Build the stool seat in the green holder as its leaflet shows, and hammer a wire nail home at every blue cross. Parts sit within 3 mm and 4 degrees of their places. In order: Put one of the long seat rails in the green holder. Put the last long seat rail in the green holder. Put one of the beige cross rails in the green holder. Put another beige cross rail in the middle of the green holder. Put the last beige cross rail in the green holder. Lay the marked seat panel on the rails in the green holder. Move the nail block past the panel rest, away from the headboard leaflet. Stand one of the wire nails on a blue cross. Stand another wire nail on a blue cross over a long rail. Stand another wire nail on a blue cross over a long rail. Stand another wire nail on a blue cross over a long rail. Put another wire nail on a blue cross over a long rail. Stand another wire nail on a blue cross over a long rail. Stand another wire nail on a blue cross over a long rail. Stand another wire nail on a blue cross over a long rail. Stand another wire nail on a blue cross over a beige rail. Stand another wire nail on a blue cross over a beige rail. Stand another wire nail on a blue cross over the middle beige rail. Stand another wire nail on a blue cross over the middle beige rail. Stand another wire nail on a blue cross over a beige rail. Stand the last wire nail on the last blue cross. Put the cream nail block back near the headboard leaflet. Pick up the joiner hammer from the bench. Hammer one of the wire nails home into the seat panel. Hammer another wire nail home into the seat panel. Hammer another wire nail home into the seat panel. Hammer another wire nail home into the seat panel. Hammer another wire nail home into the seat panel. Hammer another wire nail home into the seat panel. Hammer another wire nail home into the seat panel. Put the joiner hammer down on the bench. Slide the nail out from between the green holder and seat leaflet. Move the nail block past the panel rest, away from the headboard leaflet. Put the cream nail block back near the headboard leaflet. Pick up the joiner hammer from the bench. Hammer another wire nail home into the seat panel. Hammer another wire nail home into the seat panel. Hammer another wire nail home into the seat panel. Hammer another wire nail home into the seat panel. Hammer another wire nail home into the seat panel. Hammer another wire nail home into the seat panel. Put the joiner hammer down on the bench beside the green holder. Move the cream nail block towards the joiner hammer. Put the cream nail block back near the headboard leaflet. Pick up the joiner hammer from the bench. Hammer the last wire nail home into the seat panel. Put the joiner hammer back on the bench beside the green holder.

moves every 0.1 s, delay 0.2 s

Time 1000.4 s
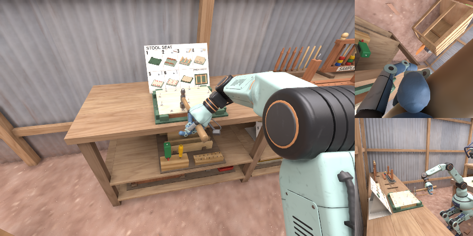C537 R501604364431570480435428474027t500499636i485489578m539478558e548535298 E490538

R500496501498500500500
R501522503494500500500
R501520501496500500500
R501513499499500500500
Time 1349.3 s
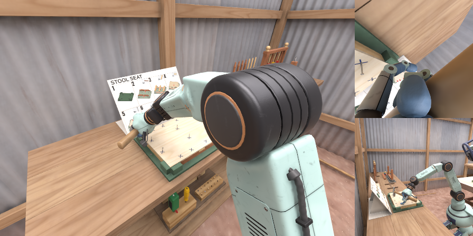C532 R448600383434569530433428517025t500499636i485490577m537479555e525518289 E462532

R502422500520496497500
R501481497502499502500
R500577499478504504500
R498523504495500501500
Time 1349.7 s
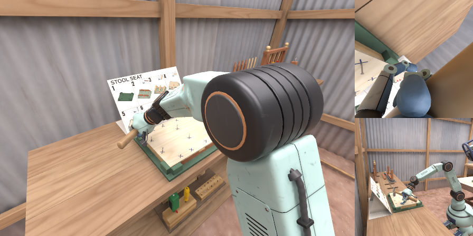C532 R448593383434568532432428513026t500499636i485490577m537479556e524518290 E462532

R502422500521496497500m443528463
R501481497502499502500
R500576499478504503500
R498524504494501501500
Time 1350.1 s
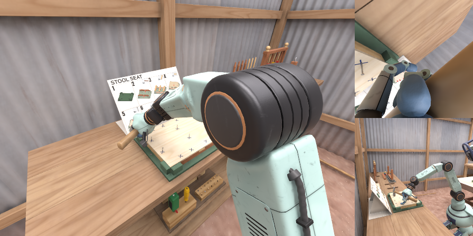C532 R448594383434567533432427513026t500499636i485490577m537479556e524518290 E462532

R502421501521496497500
R501481497502498502500
R499577499478504504500
R498522504495501501500
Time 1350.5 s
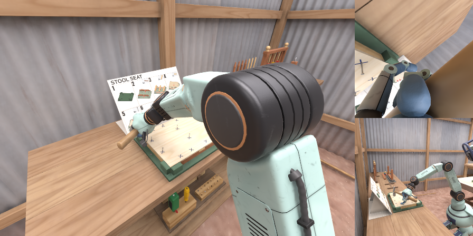C532 R448600382434569530433428517026t500499636i485490577m537478556e525518289 E462532

R502422500521496497500
R501481497502499501500
R500577499478504503500
R498524504494501501500
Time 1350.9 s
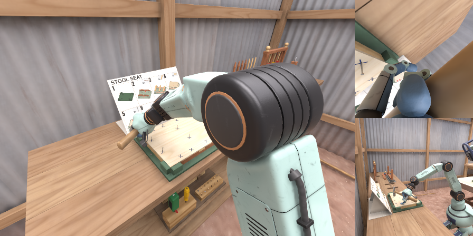C532 R448593383434567533432427512026t500499636i485490577m537478556e524518290 E462532

R502422501521496497500
R501480497502498502500
R500575499478504504500
R498524504494501501500m443527464
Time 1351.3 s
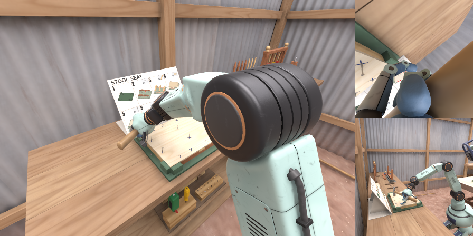C532 R448594383434568533432428513026t500499636i485490577m537478556e524518290 E462532

R502422500521496497500
R501481497503499501500
R500582499477504503500
R497551505486502502500
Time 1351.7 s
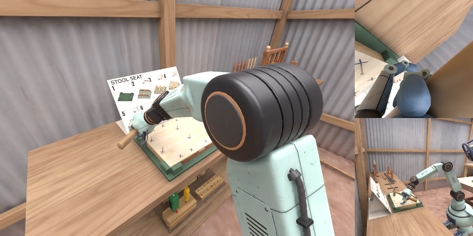C532 R448593383434567533432427512026t500499636i485490577m537478556e524518290 E462532

R500460502510498499500
R499454499509496502500
R500484501502499501500
R500505501498500500500
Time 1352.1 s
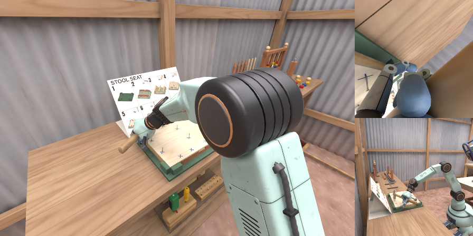C532 R448603383434570528433429519025t500499636i485490577m537478556e522521294 E462532

R500506500498500500500
R501503499
hold
hold
